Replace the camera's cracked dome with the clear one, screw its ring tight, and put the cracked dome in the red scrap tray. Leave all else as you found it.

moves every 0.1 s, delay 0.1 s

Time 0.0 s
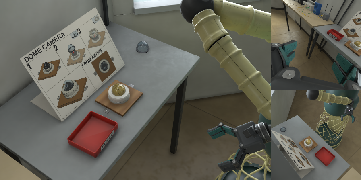C547 R559721389414551492490499600112e550651490

hold
R494499507498502498500
R484499518494504495500
R474498529489507492500
R468498535485511490500
R466498536482514488500e511531571
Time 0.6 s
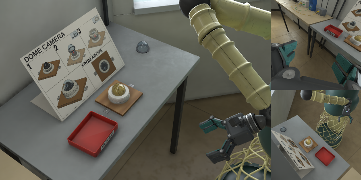C547 R551721398418557493499511599112e550656505

R465497537481516486500
R465497538481518485500
R465498538481520484500
R465498537481523484500
R466498537482525483500
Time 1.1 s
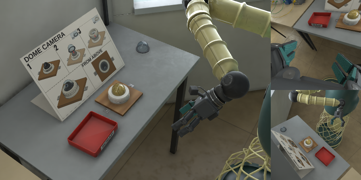C547 R532719419435576494539540583112e559675540

R465498537483527483500
R465497537485528483500
R466497537487529484500
R466498537488529484500e508517511
R465498538490530484500e505513507
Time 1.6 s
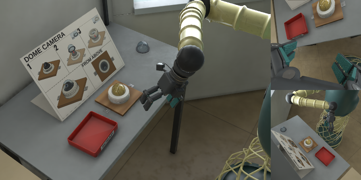C547 R513718440461592497585538536112e566690554

R466498537492529485500e503507504
R466497536495528486500
R466496537497527487500e501477503
R466499536498525488500
R466498537499523490500
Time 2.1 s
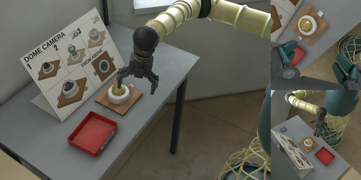C547 R494717461487599499598512482112e568690556

R470506532500519491500e502460500
R476514525500514494500e502461500
R486516516501508497500e501491500
R494521507501503499500
R497515502
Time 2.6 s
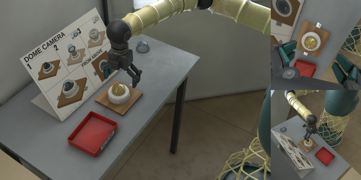C547 R481723474501600500590499456112e568679556

hold
R501500499
hold
hold
hold
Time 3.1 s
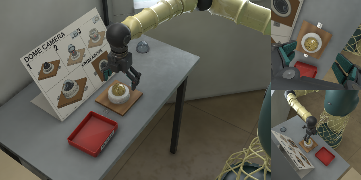C547 R481726475500600500590500456112e568680556

hold
hold
R500502500500501500500
R497510503499509500500
R494518505499516500500
R496517497500511500500e500474496
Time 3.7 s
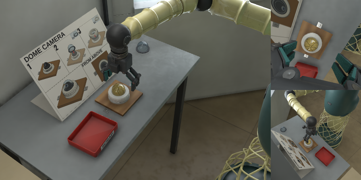C547 R481727475500600500587500451112e568681556

R500510490500504499500e501436489
R501502495500504500500e505421485
R499500508500506501500e509424483
R498501514499507501500e509439483
R499501507499505500500e506459484
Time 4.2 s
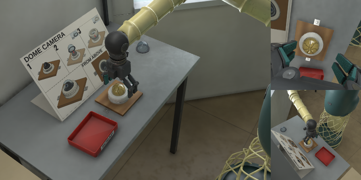C547 R479733475500600500579500438112e570653550

R499502501500504500500e502471483
R498502501500504500500e502474483
R499502503500504500500e502477484
R500502502500504500500e501482486
R499503501500504500500e501484487
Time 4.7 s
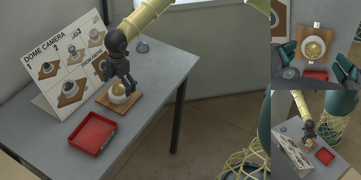C547 R479735477500600500573499431112e572635541

R499503500500504500500e500486487
R499503501500504500500e500487486
R499502501500504500500e501487486
R500503500500504500500e500488486
R500503501500504500500e500488485
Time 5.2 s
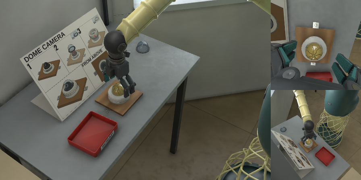C547 R478736478500600499567499426112e572628534

R499504501500505500500e500486482
R499511501500511500500e498475458
R499519502501519500500e495469434
R498519501501518500500e495479440
R498514501500512501500e496490459
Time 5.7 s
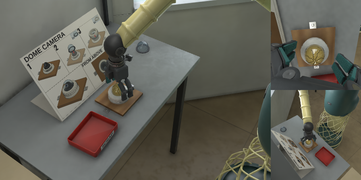C547 R478742478501600499552499415112e570617514

R500508503500506501500e498496480
Re500498493
hold
hold
R500500500500500500471
